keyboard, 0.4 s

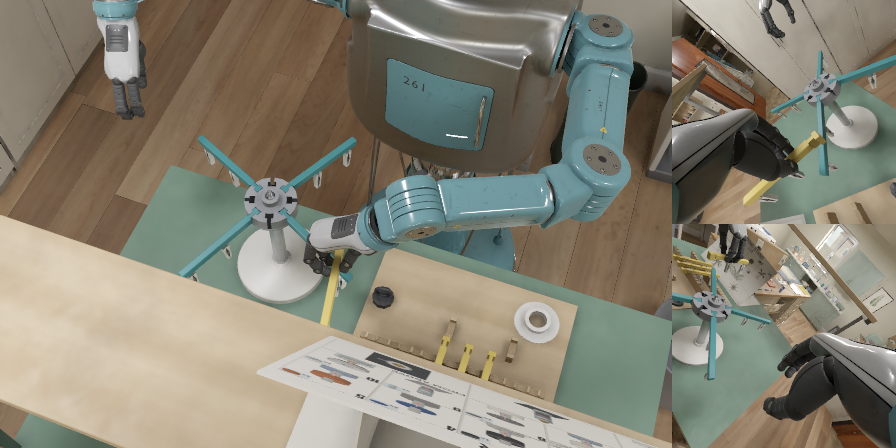R -345 1067 870, 0 100 0, -4 0 -100, 44, tips 15 17 124, 22 76 125, 4 76 125. L -27 1120 588, -3 100 -6, 99 2 -17, 7, tips 14 -36 125, 22 -58 126, 4 -58 127. Base. Camera 1400, -2 86 51, 100 2 0

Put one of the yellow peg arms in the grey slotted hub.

L> a73 r20 w41 q5 j1 x7
